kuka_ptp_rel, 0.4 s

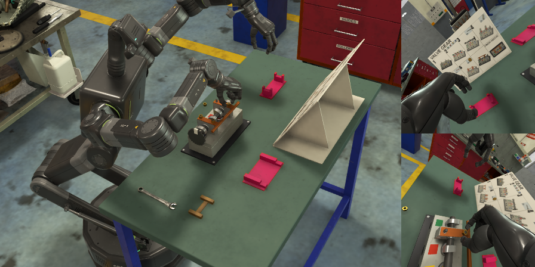R joints 126 28 -87 104 93 -67 35, 484 18 992, 0 -1 -100, 68 73 0, 9, tips 15 30 124, 16 63 125, 7 44 70, -10 42 63, -22 41 58. L joints 141 55 -102 88 104 -75 12, 568 283 1063, 0 0 -100, -93 37 0, 46, tips 14 -16 125, 24 -76 125, 6 -77 125, -10 -40 66, -21 -39 59. Torso joints 152. Camera 797 -1372 2119, -22 71 -67, 97 23 -7

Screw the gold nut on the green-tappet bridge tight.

R: PTP_REL {A1 -14.04, A2 -5.60, A3 16.06, A4 -16.50, A5 17.15, A6 -13.74, A7 -54.41}
R: GRIP(8.4)
R: SET_middle({middle_x -0.4, middle_y -0.2, middle_z 2.6})
R: SET_ring({ring_x 0.0, ring_y -1.1, ring_z 1.4})
R: SET_little({little_x 0.3, little_y -0.6, little_z 1.2})
L: PTP_REL {A1 0.30, A2 0.01, A3 0.13, A4 -0.01, A5 0.06, A6 -0.25, A7 0.03}
L: GRIP(46.1)
SET_torso({t1 -1.4})
